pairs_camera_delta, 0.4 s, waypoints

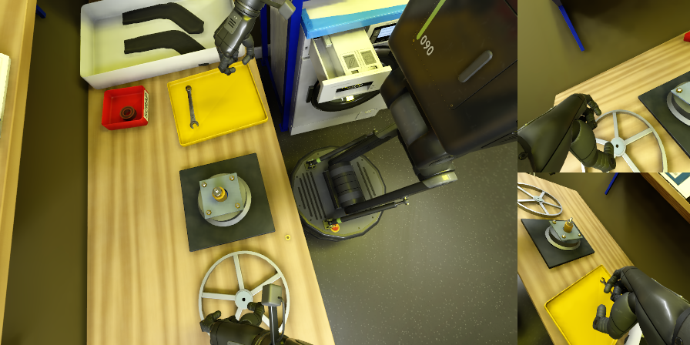R -53 -282 643, 6 31 95, -79 60 -15, 13, tips 17 27 106, 18 67 108, 6 44 74, -10 40 66, -21 39 60. L -51 286 501, -3 5 100, 97 -22 4, 36, tips 15 -12 111, 15 -82 112, 6 -44 75, -10 -40 66, -22 -39 59. Base. Camera 710, -6 -31 -95

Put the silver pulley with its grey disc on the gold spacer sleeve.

R: position x=+0 y=+0 z=+0 rotation rx=+0.0 ry=+0.1 rz=+0.0 thumb thumb_x=+0 thumb_y=+0 thumb_z=+0 index index_x=+0 index_y=+0 index_z=+0 middle middle_x=+0 middle_y=+0 middle_z=+0 little little_x=+0 little_y=+0 little_z=+0 | L: position x=+10 y=+39 z=+52 rotation rx=-0.4 ry=-0.6 rz=-0.8 grip=+1 index index_x=+0 index_y=+0 index_z=+0 middle middle_x=+0 middle_y=+0 middle_z=+0 ring ring_x=+0 ring_y=+0 ring_z=+0 little little_x=+0 little_y=+0 little_z=+0
